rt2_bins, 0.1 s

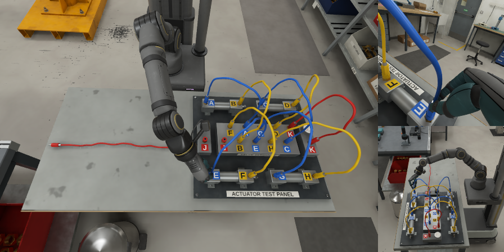R 635 173 929, -12 48 -87, 97 24 0, 0, tips 13 33 105, 13 47 106, 5 38 53. Base. Camera 753 81 1482, -45 4 -89, -2 100 5

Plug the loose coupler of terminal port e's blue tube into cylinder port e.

0 128 128 128 128 128 128 255 128 128 128 128 128 128 128 128 128 128 128 128
